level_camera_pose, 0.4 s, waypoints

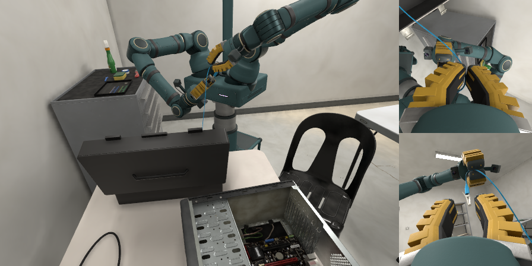R 16 249 768, 61 -69 -40, -48 8 -87, 28. L 38 170 719, -77 54 35, -49 -84 23, 2. Camera 626, -3 52 85, 100 6 0
R504562442561431460452508413028 L510542430423554535451416523002

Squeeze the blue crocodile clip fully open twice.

R510556438560431460452508413026 L510543430423554535451416523001
